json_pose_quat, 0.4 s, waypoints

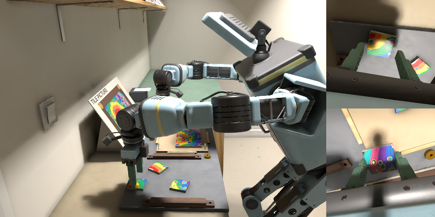R 545 -97 75, 1 0 -100, 9 100 1, 54. L 596 372 57, 0 0 -100, -13 -99 0, 63. Base. Camera 410 1130 558, 11 -94 -33, -99 -9 -5
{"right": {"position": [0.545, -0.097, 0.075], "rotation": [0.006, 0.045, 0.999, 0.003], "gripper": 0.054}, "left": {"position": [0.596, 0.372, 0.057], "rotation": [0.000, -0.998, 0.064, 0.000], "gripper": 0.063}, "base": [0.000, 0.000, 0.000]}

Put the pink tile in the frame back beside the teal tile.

{"right": {"position": [0.468, -0.091, 0.075], "rotation": [0.001, 0.005, 1.000, -0.001], "gripper": 0.044}, "left": {"position": [0.597, 0.372, 0.057], "rotation": [0.002, -0.998, 0.067, -0.002]}, "base": [0.000, 0.000, -0.001]}
